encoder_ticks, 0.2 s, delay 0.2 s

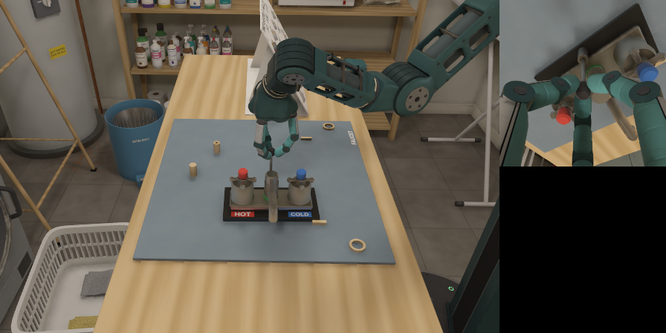R joints -34 40 78 -42 -108 -113, 535 220 133, 0 0 -100, -63 78 0, 10, tips 0 -13 152, 12 7 151, -11 7 152. Torso joints 774. Base. Camera 390 1001 680, 19 -78 -60, -97 -25 1
1664,2507,2935,1569,817,766,10,0,-13,152,12,7,151,-11,7,152,774,0,0,2048

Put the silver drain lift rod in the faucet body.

1664,2498,2918,1575,836,783,0,0,-6,148,3,2,147,-1,1,146,774,0,0,2048
